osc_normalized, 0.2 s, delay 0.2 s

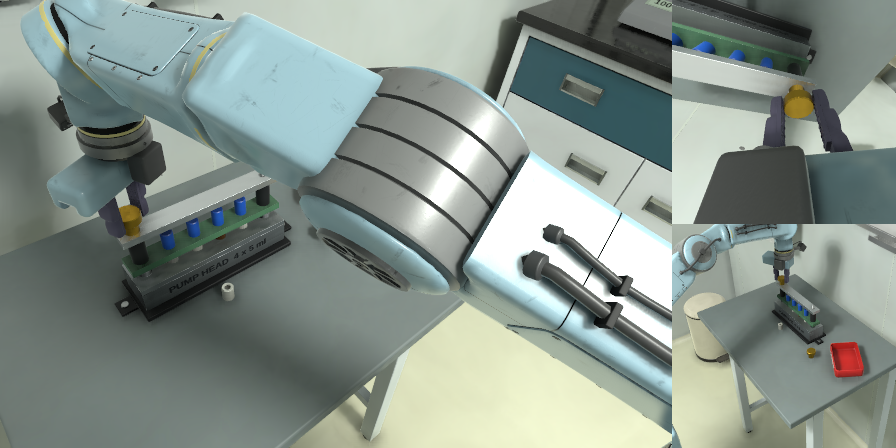R 731 222 147, 0 1 -100, -46 89 0, 29. Camera 297 335 527, 50 -52 -69, -65 -75 8

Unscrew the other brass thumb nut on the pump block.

[0.018, 0.020, 0.000, -0.004, 0.001, 0.509, 0.44]
